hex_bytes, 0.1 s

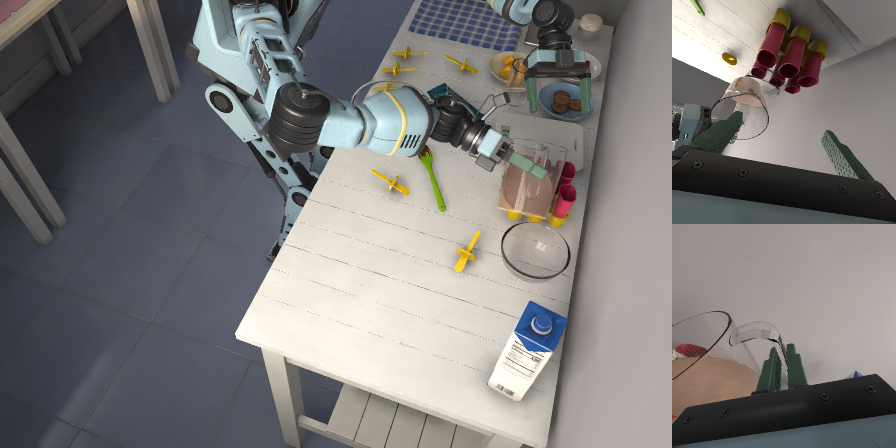R 381 814 745, 83 17 -54, -26 -73 -63, 10. L 482 847 967, 3 53 -85, 99 9 9, 110. Base. Camera 1057, -1 79 61, 100 1 0

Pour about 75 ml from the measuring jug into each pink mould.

7F67E57D77DD7F5802FFF800800800800800800000800800800
